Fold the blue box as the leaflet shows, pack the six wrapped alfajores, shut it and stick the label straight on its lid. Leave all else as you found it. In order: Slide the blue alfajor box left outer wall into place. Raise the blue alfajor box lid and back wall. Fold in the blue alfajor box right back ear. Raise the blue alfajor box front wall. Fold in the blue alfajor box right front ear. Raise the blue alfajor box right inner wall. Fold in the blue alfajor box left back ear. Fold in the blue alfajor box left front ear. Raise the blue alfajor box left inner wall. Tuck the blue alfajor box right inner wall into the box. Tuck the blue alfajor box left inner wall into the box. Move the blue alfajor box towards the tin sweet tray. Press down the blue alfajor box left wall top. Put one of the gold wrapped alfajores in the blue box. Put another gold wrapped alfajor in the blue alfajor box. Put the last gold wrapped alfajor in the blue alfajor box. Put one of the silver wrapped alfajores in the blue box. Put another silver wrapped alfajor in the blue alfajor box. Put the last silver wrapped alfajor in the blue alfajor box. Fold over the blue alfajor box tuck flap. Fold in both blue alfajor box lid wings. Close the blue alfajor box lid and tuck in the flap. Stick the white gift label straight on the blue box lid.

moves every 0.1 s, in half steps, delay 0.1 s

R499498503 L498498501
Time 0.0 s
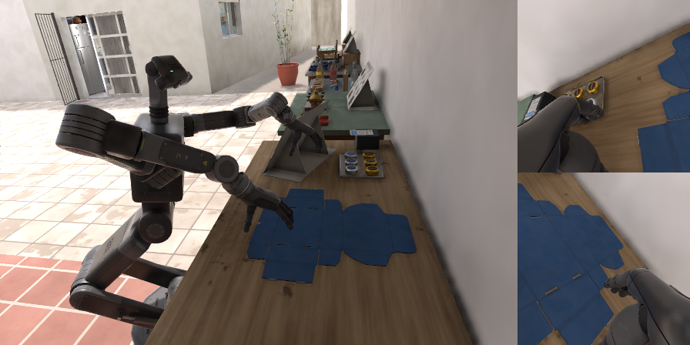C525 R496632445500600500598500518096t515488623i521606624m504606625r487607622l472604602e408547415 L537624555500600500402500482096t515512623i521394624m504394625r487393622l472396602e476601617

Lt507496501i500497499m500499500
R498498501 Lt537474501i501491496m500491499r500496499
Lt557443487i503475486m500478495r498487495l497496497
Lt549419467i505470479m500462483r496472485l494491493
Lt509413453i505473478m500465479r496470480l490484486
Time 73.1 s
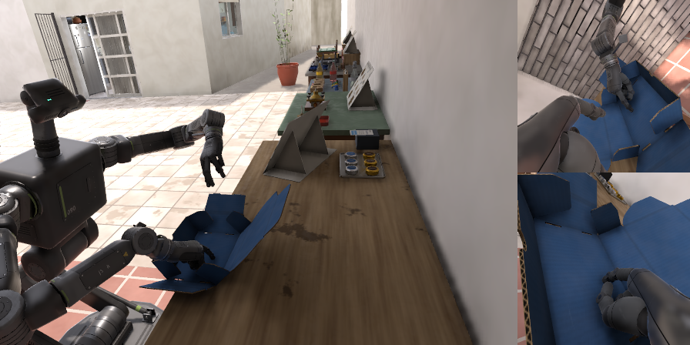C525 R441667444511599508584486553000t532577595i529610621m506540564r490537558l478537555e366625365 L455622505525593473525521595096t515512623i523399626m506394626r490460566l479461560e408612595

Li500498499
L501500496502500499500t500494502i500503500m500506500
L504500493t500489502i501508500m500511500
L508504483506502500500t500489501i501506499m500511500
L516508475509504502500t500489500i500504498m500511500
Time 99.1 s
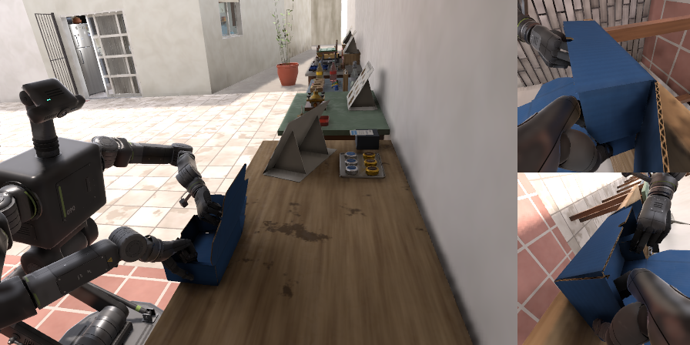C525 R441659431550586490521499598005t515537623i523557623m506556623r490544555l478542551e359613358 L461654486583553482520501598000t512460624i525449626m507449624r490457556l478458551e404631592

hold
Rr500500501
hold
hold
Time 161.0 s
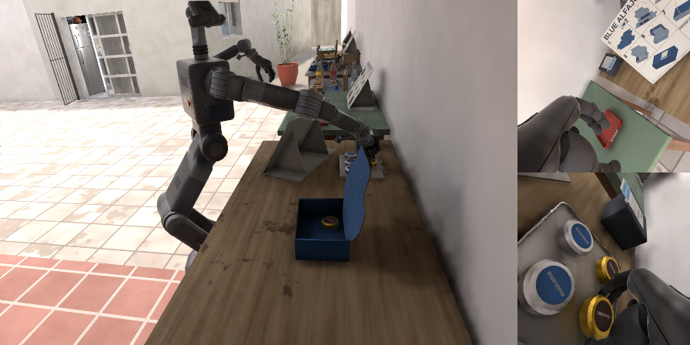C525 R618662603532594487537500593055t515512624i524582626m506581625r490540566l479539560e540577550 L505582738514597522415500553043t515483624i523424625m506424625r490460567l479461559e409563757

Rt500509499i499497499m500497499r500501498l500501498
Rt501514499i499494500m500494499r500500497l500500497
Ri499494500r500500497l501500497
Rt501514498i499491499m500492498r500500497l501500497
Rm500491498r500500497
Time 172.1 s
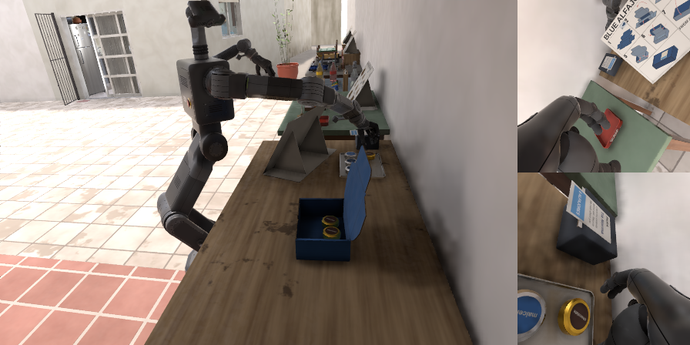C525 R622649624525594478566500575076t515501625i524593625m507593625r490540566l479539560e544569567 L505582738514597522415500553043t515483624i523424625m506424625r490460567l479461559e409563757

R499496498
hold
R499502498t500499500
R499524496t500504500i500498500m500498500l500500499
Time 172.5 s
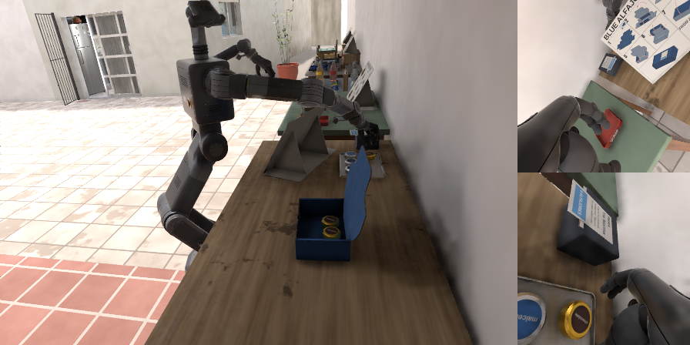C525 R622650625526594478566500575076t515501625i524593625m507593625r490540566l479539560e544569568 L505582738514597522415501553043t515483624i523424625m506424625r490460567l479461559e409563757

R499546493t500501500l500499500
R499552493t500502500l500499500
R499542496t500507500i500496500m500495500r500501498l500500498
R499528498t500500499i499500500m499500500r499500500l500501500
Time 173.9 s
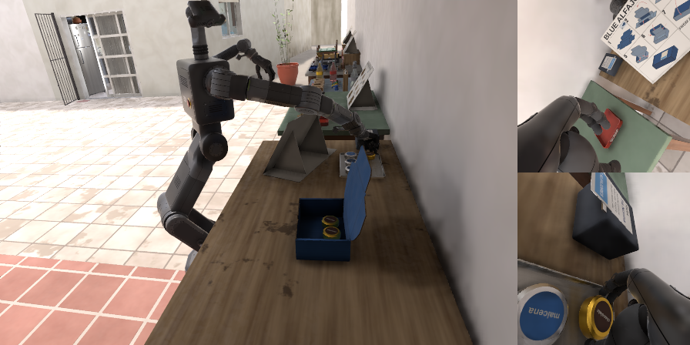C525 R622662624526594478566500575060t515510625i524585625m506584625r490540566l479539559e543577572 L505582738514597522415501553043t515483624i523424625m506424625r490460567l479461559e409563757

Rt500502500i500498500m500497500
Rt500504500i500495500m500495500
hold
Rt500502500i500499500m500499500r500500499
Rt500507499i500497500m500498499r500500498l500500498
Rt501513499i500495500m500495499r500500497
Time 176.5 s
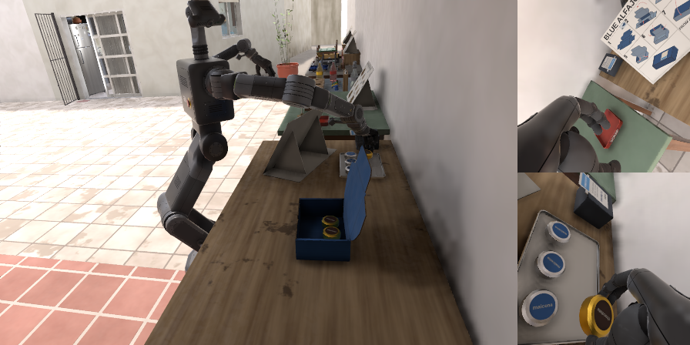C525 R603641578515598486563502578049t515515624i524581625m506578625r490542556l478542551e527559522 L505582738514597522415500553043t515483624i523424625m506424625r490460567l479461559e409563757

R416492424505496509500
R403492434505498509500
R398494441505498509500
R395494446505498509500
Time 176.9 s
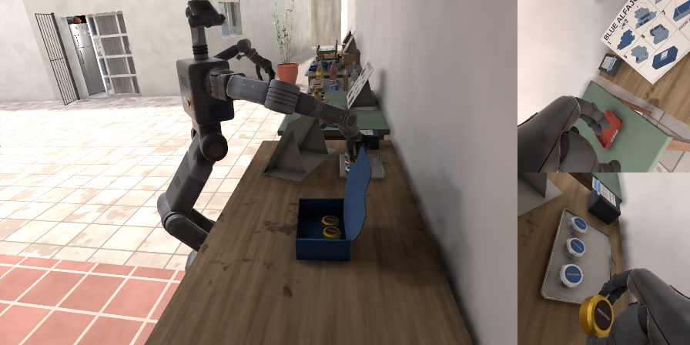C525 R588640563510599490561502579049t515515624i524581625m506578625r490542556l478542551e512559508 L505582738514597522415500553043t515483624i523424625m506424625r490460567l479461559e409563757

R393494448505498509500
R390494447505498509500e397500455
R393496448503498507500e392504462 Le504504499
R401496444503498507500e391506467
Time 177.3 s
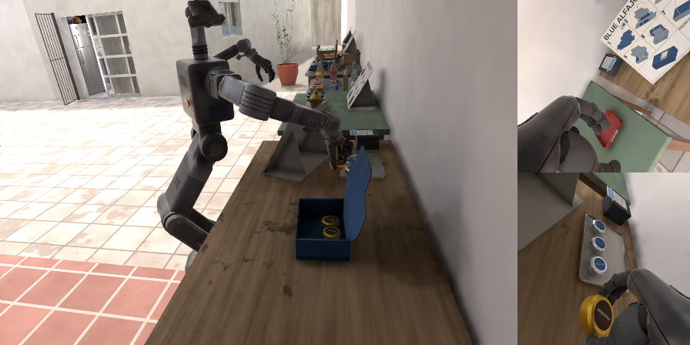C525 R567639553505600493559503580049t515515624i524581625m506578625r490542556l478542551e493558497 L505582738514597522415500553043t515483624i523424625m506424625r490460567l479461559e409564757

R407496439503498507500e393504476
R421500431e403504486
R437498425501498504500e410506491
R460498416500500503500
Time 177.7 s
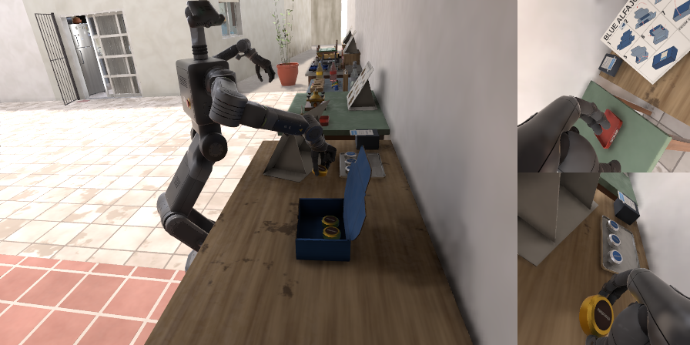C525 R548639541501600495558503581049t515515624i524581625m506578625r490542556l478542551e472559492 L505582737514597522415501553043t515483624i523424625m506424625r490460567l479461559e410564757

R479498407499504498500
R491498397495508494500
R493500390492512491500
R497500384489516486500
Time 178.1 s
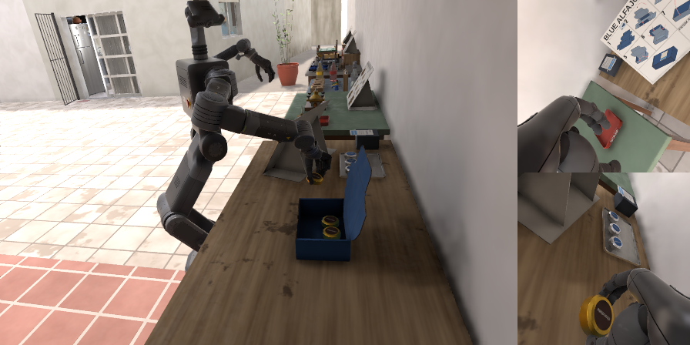C525 R542638523502600495560503580049t515515624i524581625m506578625r490542556l478542551e459561492 L505582737514597522415501553043t515483624i523424625m506424625r490460567l479461559e410564757

R498500383488520482500
R502500385485522481500
R502500385486522483500
R503498387485520484500
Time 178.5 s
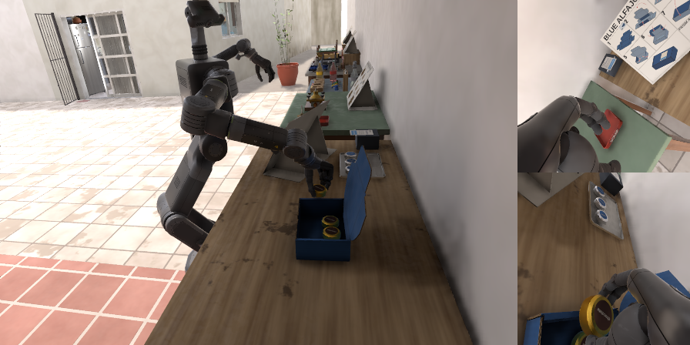C525 R542639500512598486570501572049t515515624i524581625m506578625r490542556l478542551e450563493 L505582737514596522415501553043t515483624i523424625m506424625r490460567l479461559e410564757

R505498388485520484500
R507498394487516487500
R504500404491512492500
R505504414493506495500
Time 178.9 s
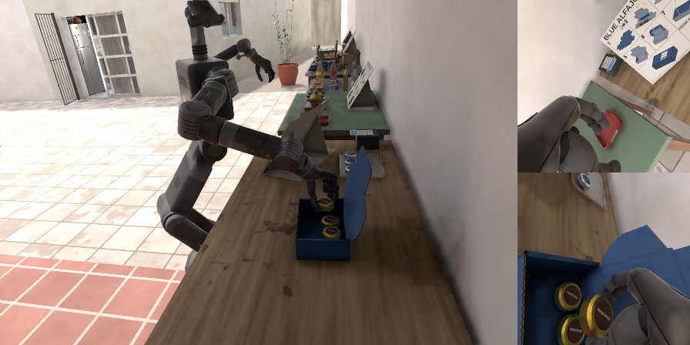C525 R543639477519595476578500562049t515515624i524581625m506578625r490542556l478542551e448568494 L505582737514596522415501553043t515483624i523424625m506424625r490460567l479461559e410564757

R506508425
R507516435
R507520445
R504514466
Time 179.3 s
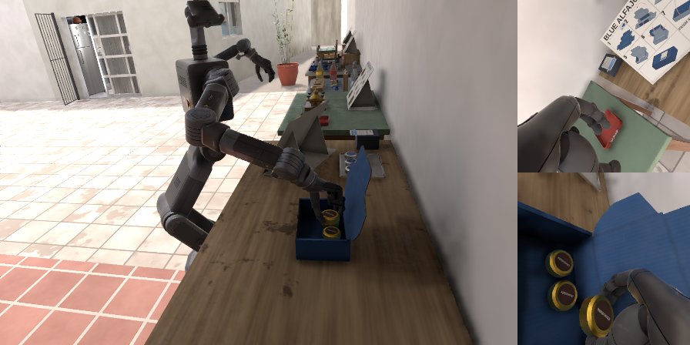C525 R544641462521594473580499560049t515515624i524581625m506578625r490542556l478542551e453573494 L505582737514596522415501553043t515483624i523424625m506424625r490460567l479461559e410564757

R503504487
hold
hold
hold
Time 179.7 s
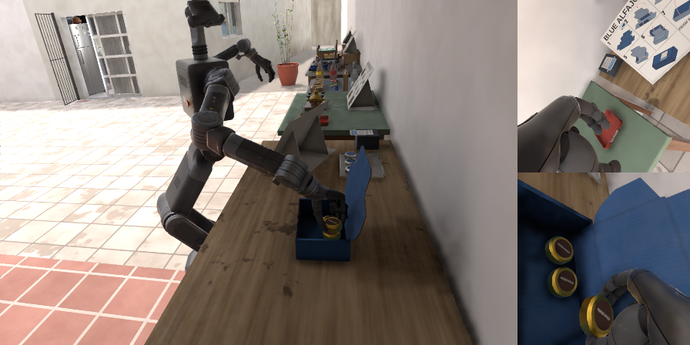C525 R544643457521594473580500560049t515515624i524581625m506578625r490542556l478542551e456575494 L505582737514596522415500553043t515483624i523424625m506424625r490460567l479461559e410564757

hold
hold
R504498505
hold
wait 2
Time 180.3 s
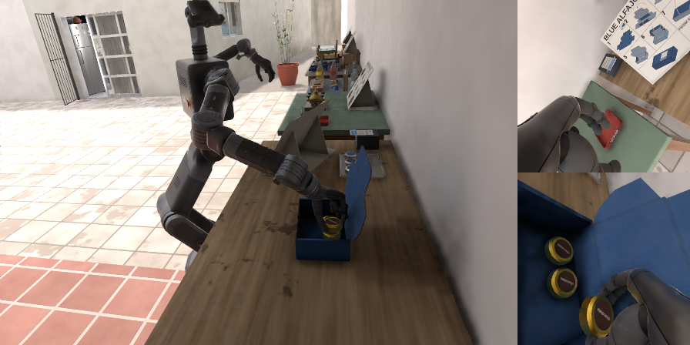C525 R545643457521594473580500560049t515515624i524581625m506578625r490542556l478542551e456575494 L505582737514596522415500553043t515483624i523424625m506424625r490460567l479461559e410564757

R501538502
R503574500
R504586502
R506566501
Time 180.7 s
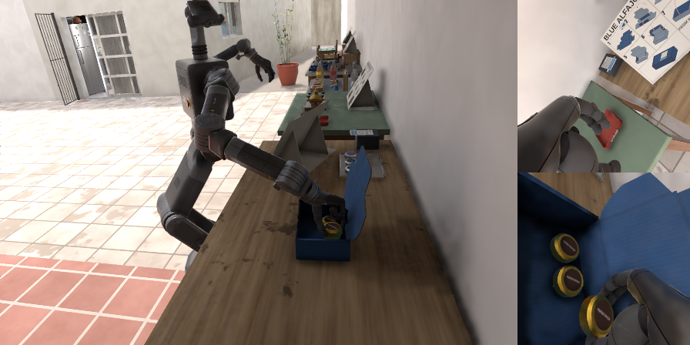C525 R544650457521594473580500560049t515515624i524581625m506578625r490542556l478542551e458579495 L505582737514596522415501553043t515483624i523424625m506424625r490460567l479461559e410564757

R503548503t502514498m500494499
R501532502
R500518503
Rt501510499i499494500m500495500
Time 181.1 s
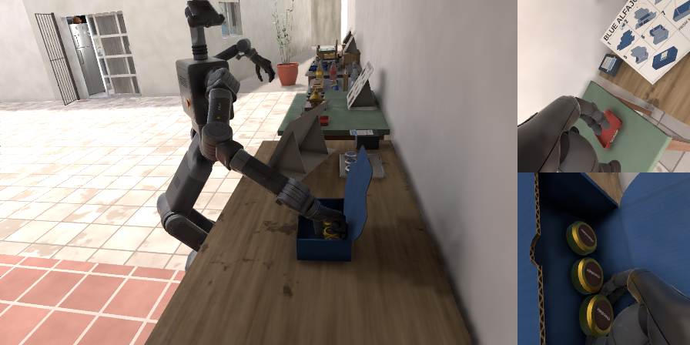C525 R545661457521594473580500560049t516515624i524581625m506578625r490542556l478542551e462586497 L505582737514596522415500553043t515483624i523424625m506424625r490460567l479461559e410564757

Rt500504500i500498500m500498500
Rt500499500i500501500m500501500
R501500502t500499500i500501500
Rt500499500i500502500m500502500
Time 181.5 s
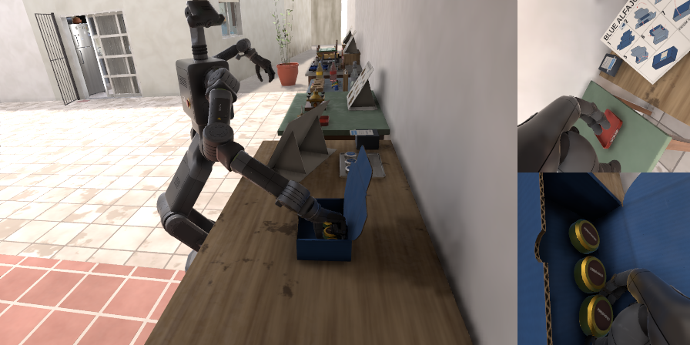C525 R545662457521594473580500560052t516514624i524582625m506579625r490542556l478542551e463587498 L505582737514596522415501553043t515483624i523424625m506424625r490460567l479461559e410564757

Rt500499500i500502500m500502500
Rt500498500i500502500m500503500
R501498502t500495500i500504500m500506500r500500503l500499501
Rt499496500i500504500m500506500r500499504l501498505
Ri501504500m500506500r500497504l500499504
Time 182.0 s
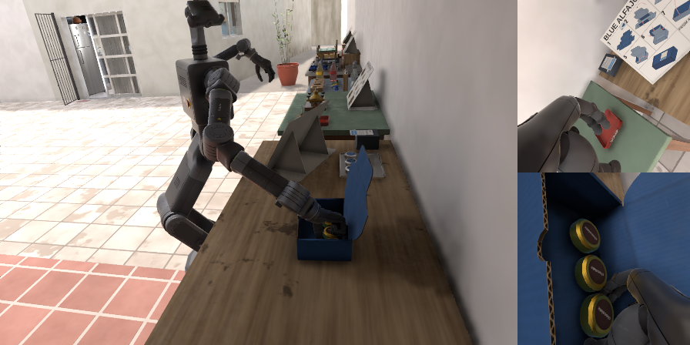C525 R545662457521594473580500560060t516510624i523586625m506583625r490542558l478541552e463587498 L505582737514596522415500553043t515483624i523424625m506424625r490460567l479461559e410564757

R503492503r500499505l500499503
R503470503m500503500r500499505l500500502
R501444502i500499500
R500420503i500497500l501500502
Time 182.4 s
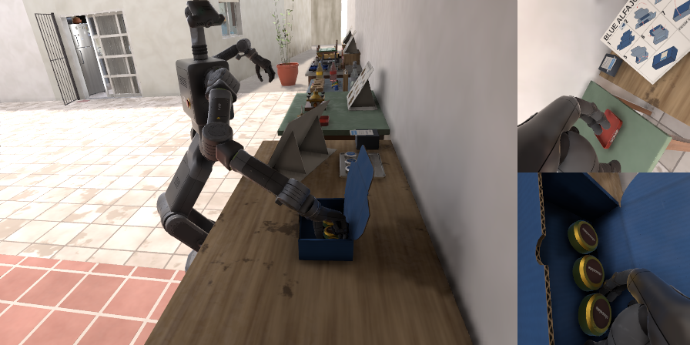C525 R545659457521594473580500560065t515508624i524589625m506587625r490540564l478540556e462586497 L505582737514596522415500553043t515483624i523424625m506424625r490460567l479461559e410564757

R499410506t500498500i500499500m500502500r500500502
R499418521m500501500l500500502
R499434540t500496500i500503500m500501500
R494458569m500501500l500500501
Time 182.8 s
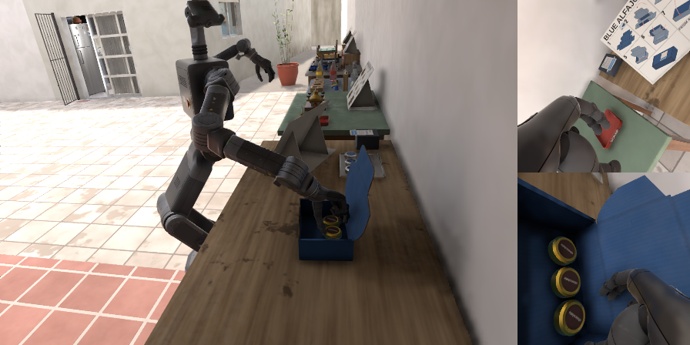C525 R545643459521594472580500560067t515506624i524587625m506589625r490540566l478540559e456577495 L505582737514596522415500553043t515483624i523424625m506424625r490460567l479461559e410564757

R493474593501500502500t500497500i500503500m500502500
R494486610505496503500e463458499
R497492613509492508500t500498500m500502500e485462497
R495498615513488513500m500501500e499466496
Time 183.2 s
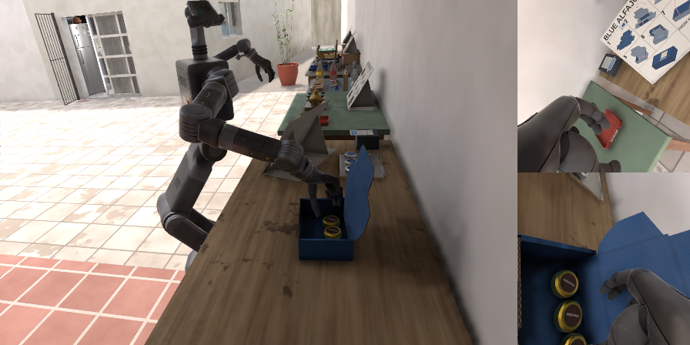C525 R543639477520595474579500561072t515503624i524591626m506591625r490540566l478540559e448569494 L505582737514596522415500553043t515483624i523424625m506424625r490460567l479461559e410564757

R498498618515486516500t500498500i499501500m500501500
R499500619517484517500
R500496618518482519500i500502500m500501500
R500498618516480520500i500501500
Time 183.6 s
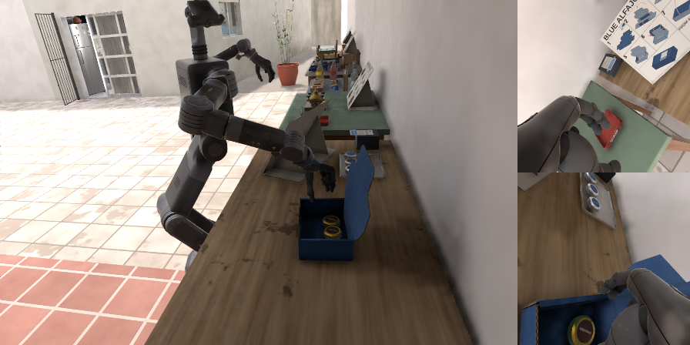C525 R543639500512598485573502568075t515501624i523592626m506592625r490540566l478540559e450563493 L505582737514597522415500553043t515483624i523424625m506424625r490460567l479461559e410564757

R503498618514478520500
R505498614511478517500
R508498609510480515500
R515498598508482509500
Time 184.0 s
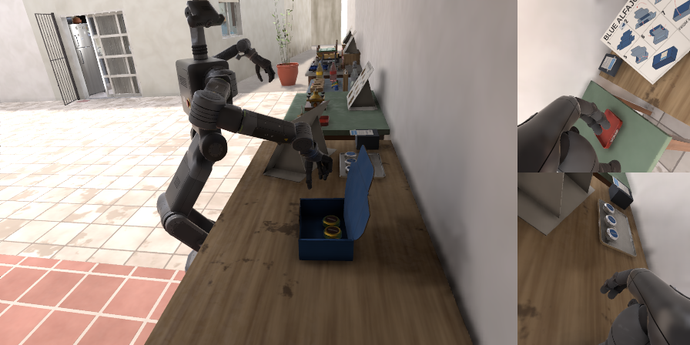C525 R542639523501600494562504578076t515501624i524592626m506592625r490540566l478540559e459559492 L505582737514596522415501553043t515483624i523424625m506424625r490460567l479461559e410564757

R529498587504484505500
R556500573503484500500
R583500561500486500500
R604502549500488500500
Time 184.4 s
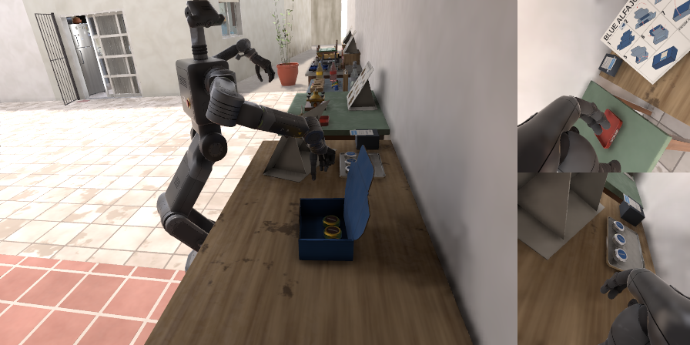C525 R549639538498600497553504585076t515501624i524592626m506592625r490540566l478540559e472558492 L505582737514596522415501553043t515483624i523424625m506424625r490460567l479461559e410564757

R615502543502488499500
R617504539502488499500
R612504540500488497500
R604506549500486497500
